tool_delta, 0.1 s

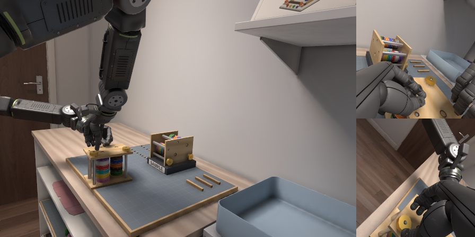R -252 241 707, 0 100 0, -70 0 71, 31, tips 12 17 105, 18 61 105, 3 61 105, -11 62 102, -23 63 91. L -242 261 794, 41 46 -79, -89 1 -46, 0, tips 14 -38 103, 20 -45 106, 5 -37 103, -9 -35 51, -18 -34 46. Base. Camera 401, 1 20 98, 100 -6 0

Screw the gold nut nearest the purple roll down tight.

R500500501500500450501t500500500i501501500m499500500r500500500l500500500 L498500501500500500500t499498499i499502499m500497502r500500500l500500500 B500500500
